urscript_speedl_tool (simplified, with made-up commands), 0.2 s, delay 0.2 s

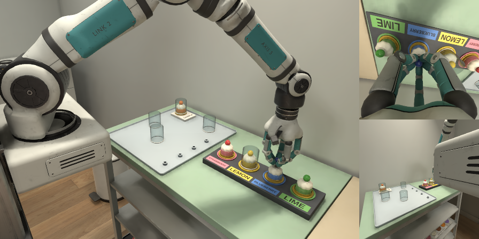R 301 484 686, 0 100 0, -5 0 100, 15, tips 0 -16 146, 14 -4 146, 8 12 146, -9 13 146, -16 -5 146. Base. Camera 581, 0 45 89, 100 0 0

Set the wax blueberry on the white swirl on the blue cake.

speedl(in_tool([0.000, -0.003, 0.026, 0.00, 0.00, 0.00]), a=5)
rq_move(255)
set_thumb([0.000, 0.000, 0.000])
set_index([0.000, 0.000, 0.000])
set_middle([0.000, 0.000, 0.000])
set_ring([0.000, 0.000, 0.000])
set_little([0.000, 0.000, 0.000])
set_base([0.000, 0.000, 0.00])
